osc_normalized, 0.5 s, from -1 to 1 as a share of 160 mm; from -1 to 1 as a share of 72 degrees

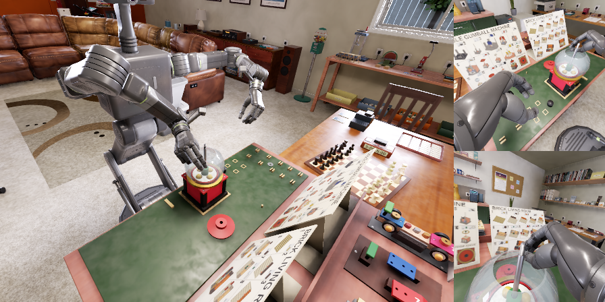R 507 -51 212, 71 4 -70, 56 -64 53, 0, tips 15 40 124, 23 51 124, 7 54 125, -10 42 56, -22 42 51. L 412 272 242, -18 -51 -84, -94 34 0, 27, tips 15 -26 125, 23 -68 125, 6 -68 125, -10 -40 66, -21 -39 59. Base. Camera 918 -409 680, -53 61 -59, 72 69 7

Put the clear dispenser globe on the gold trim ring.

[-0.002, 0.004, -0.003, 0.000, -0.009, 0.000, 1.00, -0.014, -0.114, 0.050, 0.008, 0.033, 0.010, 0.006, 0.069, 0.035, 0.000, 0.000, 0.000, 0.000, 0.000, 0.000, 0.000, 0.000, 0.000, 0.000, 0.000, 0.000, 0.44, 0.000, 0.000, 0.000, 0.000, 0.000, 0.000, 0.000, 0.000, 0.000, 0.000, 0.000, 0.000, 0.000, 0.000, 0.000, 0.000, 0.000, 0.000]
